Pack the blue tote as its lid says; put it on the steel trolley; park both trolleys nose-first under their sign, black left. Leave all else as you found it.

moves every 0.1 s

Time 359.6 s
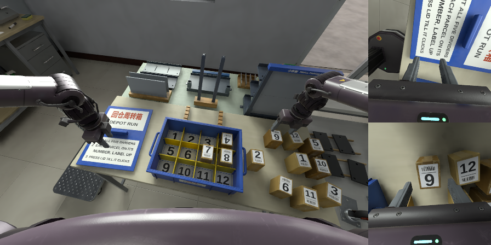C555 R622655343500600500598500480072e619551276 L422642324500600500501500600040e389526274 E500554

hold
hold
R499499499
R498499498
hold
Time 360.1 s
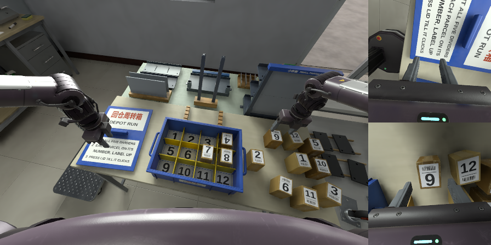C555 R621655343500600500598500480072e619551276 L422642324500600500501500600040e389526274 E500554

hold
hold
R500508500
R500517500500499500500
R500522499
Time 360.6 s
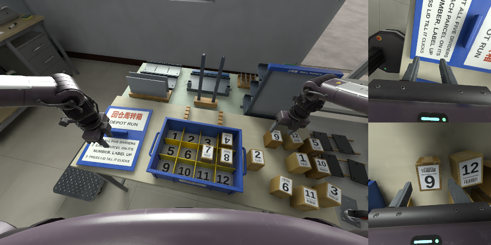C555 R621659343500600500598500481072e618552278 L422642324500600500501500600040e389526274 E500554

R499524500
R499522499
R499517499
R500509499
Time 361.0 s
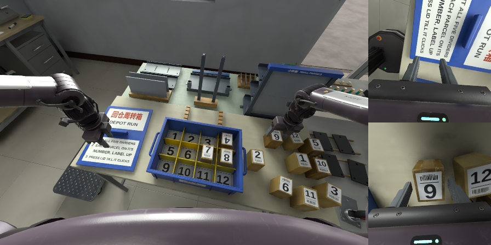C555 R621668344500600500598500481072e616558280 L422642324500600500501500600040e389526274 E500554

hold
R499499499
R499499498501500500479
hold
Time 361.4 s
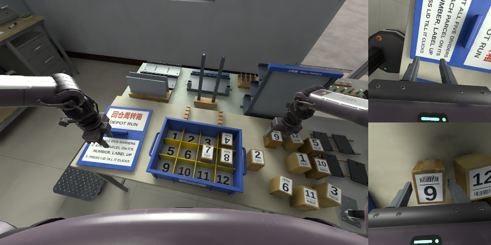C555 R621669344500600500598500481072e616558280 L422642324500600500501500600040e389526274 E500554

hold
hold
hold
hold
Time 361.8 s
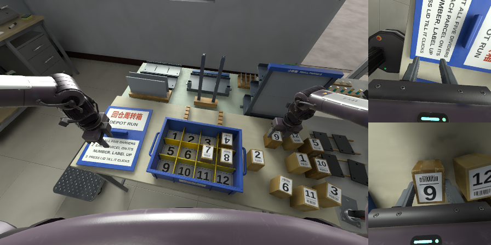C555 R621669344500600501598500481056e616558280 L422642324500600500501500600040e389526274 E500554

hold
hold
R499487499
R496474498
R484465496
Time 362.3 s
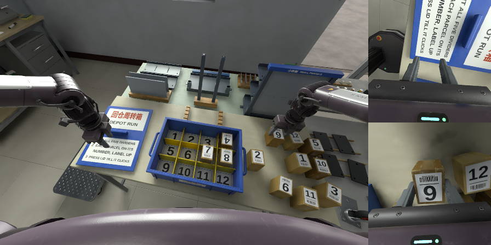C555 R620662343500600501598500481056e618555278 L422642324500600500501500600040e388526274 E500554

R471461494
R462461493
R459464492e501483498
R459467491
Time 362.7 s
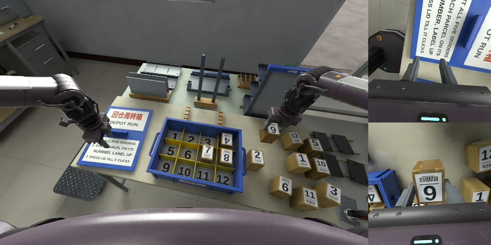C555 R604647341500600501598500481056e621549274 L422643324500600500501500600040e389527274 E500554

R457469492
R454476491
R451484490499501500500
R449492490
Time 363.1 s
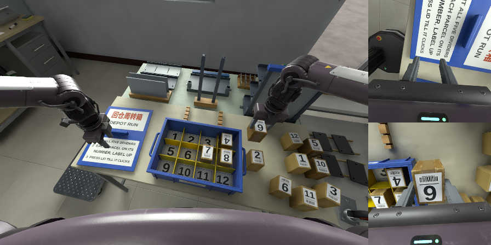C555 R583638337500600500598500480056e619545276 L422643324500600500501500600040e389527275 E500554

R447498490e482497521
R447501490
R448500490
R448500490e477498523
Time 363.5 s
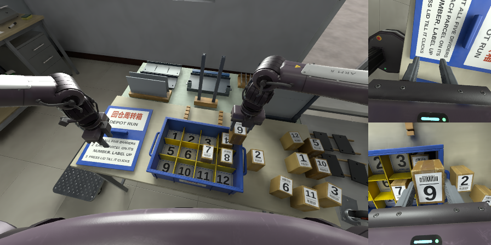C555 R560637333500600500598500480056e612543285 L422642324500600500501500600040e389526274 E500554

R448500490e470491525
R448500489e467493525
R448500490e467499523
R448500490e465503522
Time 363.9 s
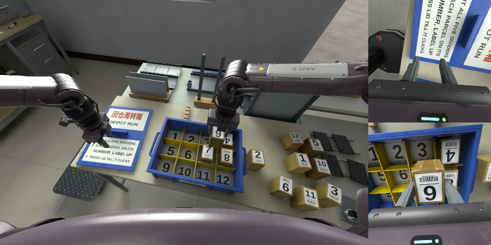C555 R536638329500600500598500480056e598541295 L422642324500600500501500600040e389526274 E500554

R449500490501501500500e463503520
R449500490e458497518
R450500490500500501500e456494515
R459499492e462498511
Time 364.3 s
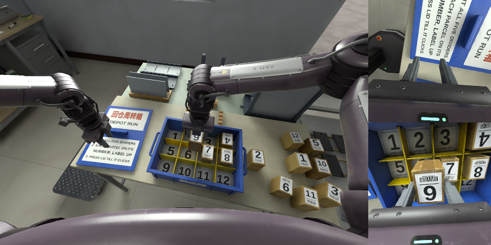C555 R514638325500600500598500479056e581540303 L422642324500600500501500600040e389526274 E500554

R471500494e472502507
R486500496
hold
hold
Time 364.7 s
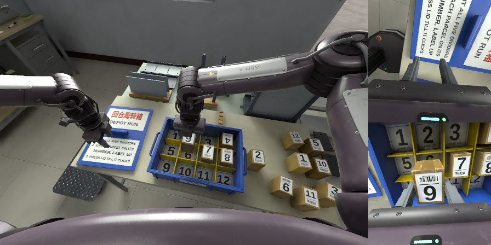C555 R508638324500600500598500479056e574540305 L422642324500600500501500600040e389526274 E500554

hold
hold
hold
hold
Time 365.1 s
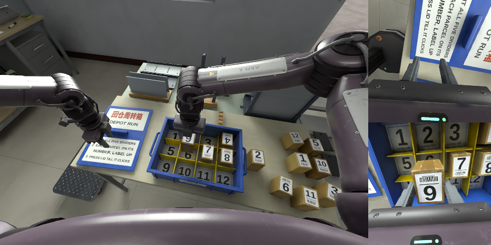C555 R508638324500600500598500479056e574540305 L422642324500600500501500600040e389526274 E500554

R502499499
hold
hold
hold
hold
